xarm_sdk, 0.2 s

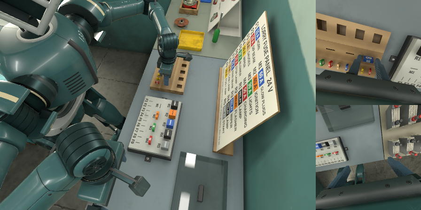R 342 -317 251, 0 0 -100, 0 -100 0, 110. L 377 209 46, 0 0 -100, -2 -100 0, 39. Base. Camera 473 -401 726, -13 55 -82, 98 21 -2
right.set_servo_cartesian([342.2, -317.5, 250.8, -180.0, -0.3, 0.1])
right.set_gripper_position(850)
left.set_servo_cartesian([377.4, 209.4, 46.1, 179.9, 0.1, -1.2])
left.set_gripper_position(298)
base.move(0.0, 0.0, 0.0)

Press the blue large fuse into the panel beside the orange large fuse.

right.set_servo_cartesian([342.3, -317.4, 250.5, -180.0, -0.3, 0.1])
left.set_servo_cartesian([377.1, 209.5, 40.7, 179.9, 0.1, -1.2])
base.move(-0.1, 0.1, 0.0)
